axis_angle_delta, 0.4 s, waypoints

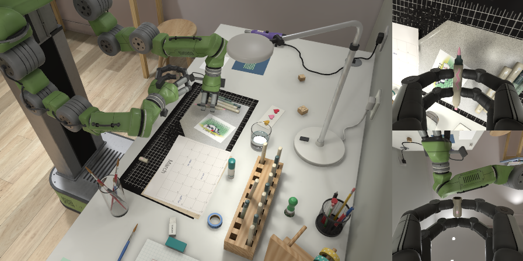R 552 -4 298, 1 100 1, -100 1 -1, 9, tips 19 -12 130, 18 12 130, -18 6 130, -18 -6 130. L 609 103 54, 0 -27 -96, -22 94 -27, 9, tips 19 13 129, 18 -12 129, -18 -13 129, -18 12 129. Base. Camera 987 -783 973, -30 61 -73, 91 41 -4

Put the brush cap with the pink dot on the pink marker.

right position: 0.0 0.0 0.0; gripper: 0.0; thumb: 0.0 1.6 -1.0; index: 0.0 -2.2 -1.4; middle: 0.0 -2.1 -1.7; ring: 0.0 2.2 -1.7
left position: -1.7 -3.1 4.1; rotation: -0.68 0.36 0.63 37.3; gripper: 0.0; thumb: -0.1 -1.3 -0.8; index: 0.0 2.2 -1.4; middle: 0.0 2.1 -1.3; ring: 0.0 -2.3 -1.5
base: 0.0 0.0 0.0
